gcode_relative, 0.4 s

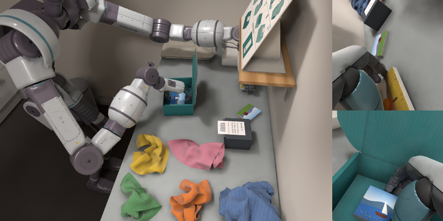R 568 89 826, 2 28 -96, 99 11 5, 72, tips 22 12 154, 30 104 154, 6 105 155. L 924 255 838, 36 2 -93, -7 100 0, 93, tips 21 -3 153, 30 -118 154, 5 -115 155. Base. Camera 774 -873 1728, -19 68 -71, 98 21 -7

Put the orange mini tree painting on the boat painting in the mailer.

T1 G91 G1 X-0.1 Y-1.6 Z12.8 A0.0 B0.0 C0.0 S72.4
T2 G91 G1 X-11.1 Y5.6 Z4.3 A0.0 B0.0 C0.0 S78.2
